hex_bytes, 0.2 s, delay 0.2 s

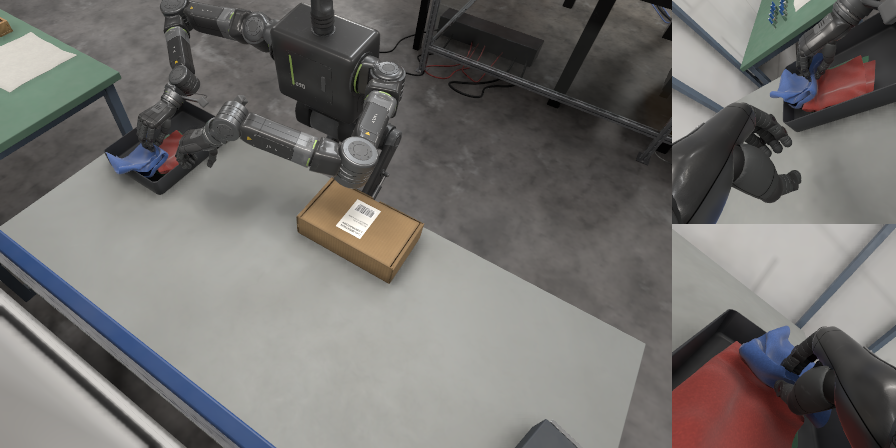R -526 981 1005, -25 89 -38, -50 -46 -74, 0, tips 14 43 122, 18 59 126, 4 58 125, -13 53 122, -28 54 110. L -337 881 854, -10 99 3, 96 10 -27, 30, tips 15 -24 124, 21 -69 125, 4 -70 126, -12 -70 121, -27 -72 109. Base. Camera 1883, 2 80 59, 100 -3 0

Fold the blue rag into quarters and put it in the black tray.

8027FB802800800800FFF800800800800800800800800800800800800800800800800800800800800800AF3800800800800800800800800800800800800800800800800800800
